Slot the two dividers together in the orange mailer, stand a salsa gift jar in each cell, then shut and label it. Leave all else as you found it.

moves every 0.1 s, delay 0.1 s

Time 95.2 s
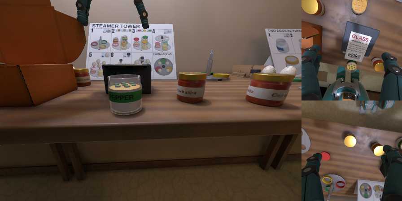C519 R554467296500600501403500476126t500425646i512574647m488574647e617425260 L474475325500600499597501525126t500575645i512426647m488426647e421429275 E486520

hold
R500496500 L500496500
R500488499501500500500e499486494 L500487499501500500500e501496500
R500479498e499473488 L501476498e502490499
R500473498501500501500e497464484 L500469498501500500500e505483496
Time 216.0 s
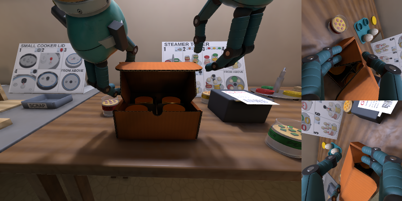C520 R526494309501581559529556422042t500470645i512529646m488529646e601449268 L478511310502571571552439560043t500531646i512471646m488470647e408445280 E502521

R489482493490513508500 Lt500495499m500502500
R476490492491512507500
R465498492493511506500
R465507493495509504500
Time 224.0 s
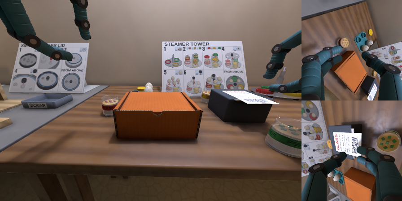C520 R565512305503582557497557418021t500480646i512518646m488518646e628456236 L458492304502571571552439560042t500530646i512471646m488471646e388478272 E502521

R500523504
R500517506
R501513509
R501506511
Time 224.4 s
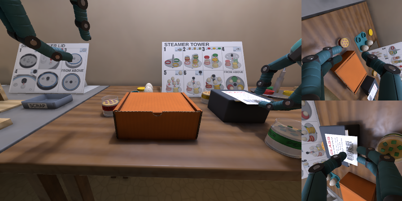C520 R565521308502582557497557418022t500480646i512519647m488519646e628459238 L458493304502571571552439560042t500530646i512471646m488471646e388478272 E502521

R500502508
hold
hold
hold
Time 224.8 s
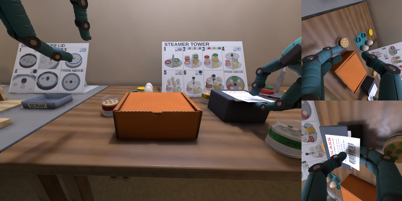C520 R565521310502582558497558418022t500480646i512519647m488519647e627460239 L458493304502571571552439560042t500530646i512471646m488471646e388478272 E502521

hold
Rt500505500i500496500m500496500
Ri500495500m500495500
Rt500506500i500495500m500495500
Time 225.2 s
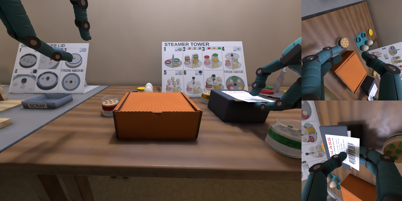C520 R565521310502582558497558418016t500484646i512516647m488517647e627460239 L458493304502571571552439560042t500530646i512471646m488471646e388478272 E502521

Rt500506500i500495500m500495500
Rt500505500i500495500m500495500
Rt500506500i500495500m500495500
Rt500506500i500495500m500495500
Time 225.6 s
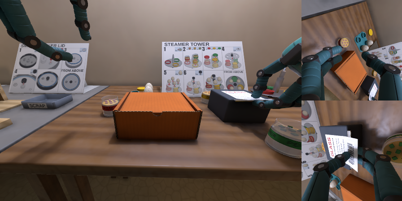C520 R565521310502582558497558418004t500490646i512511647m488511647e627460239 L458493304502571571552439560042t500530646i512471646m488471646e388478272 E502521

Rt500505500i500495500m500495500
Rt500500499i500499500m500494500
Rt500508496i500494497m500495497
Rt500520489i500485493m500486493
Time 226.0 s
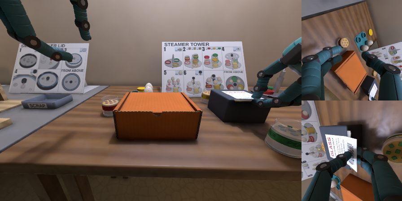C520 R565521310502582558497558418000t500491646i512508647m488508647e627460239 L458493304502571571552439560042t500530646i512471646m488471646e388478272 E502521

Rt500531480i500477487m500478487
R500500499t500533477i500476486m500477486
R500493495t500531479m500477487
R500484490i500477487
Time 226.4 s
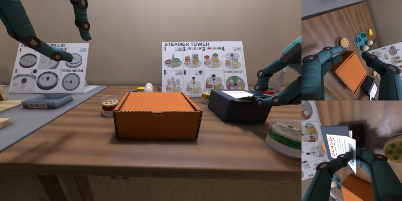C521 R565520310502581558497558419000t500495644i512506646m488506645e627459238 L458493304502571570552439560042t500530646i512471646m488471646e388478272 E502521

R499474487
R499467489t500529480
R500462493
R498460497
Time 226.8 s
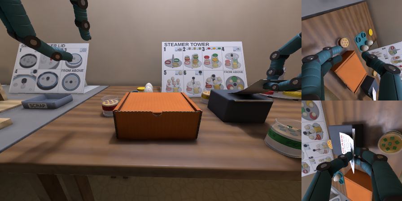C520 R565506305502582558497558419000t500495644i512506646m488506645e628453234 L458492304502571571552439560042t500530646i512471646m488471646e388478272 E502521

R488462503
R475467509501500500500
R458476512502500500500
R446486511503500500500e465499555
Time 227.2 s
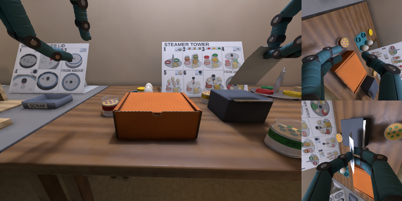C520 R554492308502581559497559419000t500495644i512506646m488506645e622451245 L458493304502571571552439560042t500530646i512471646m488471646e388478272 E502521

R441495507504499499500
R440502503505499499500
R440508500506499500500
R440511498507499500500
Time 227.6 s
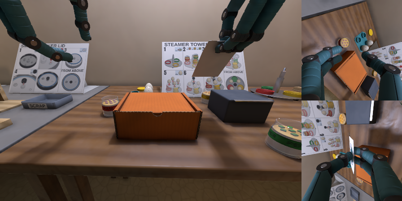C520 R528492310502577564499564423000t500495644i512506646m488506645e602452268 L458493304502571571552439560042t500530646i512471646m488471646e388478272 E502521

R441513497507500500500
R443514497507500500500
R451514497506499501500
R464513497505499501500
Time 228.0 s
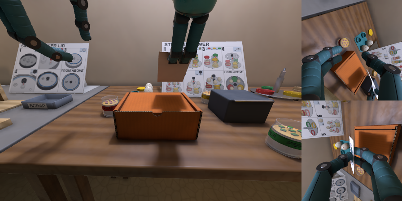C520 R504498309502570572499572430000t500495644i512506646m488506645e577456281 L458493304502571571552439560042t500530646i512471646m488471646e388478272 E502521

R481508498
hold
hold
R501500500500499500500
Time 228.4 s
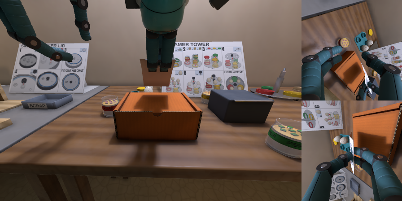C520 R499500308501568573499573432000t500495644i512506646m488506645e572457283 L458493304502571571552439560042t500530646i512471646m488471646e388478272 E502521

hold
R500501500t500527483i500478488m500479489
R498506499500501500500t500521487i500482491m500483491
R497512498t500517490i500486493m500486493
